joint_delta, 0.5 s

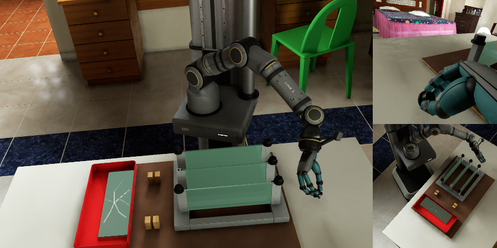R joints -66 46 -9 72 -60 45 146, 470 479 49, 39 48 -78, 83 -55 8, 13, tips 12 24 104, 20 49 105, 5 52 105. Torso joints 402. Base. Camera 1309 467 937, -72 -32 -61, -34 94 -9

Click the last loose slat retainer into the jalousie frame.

R514464517503522519435487t501511497i499496499m500494497 B500500500
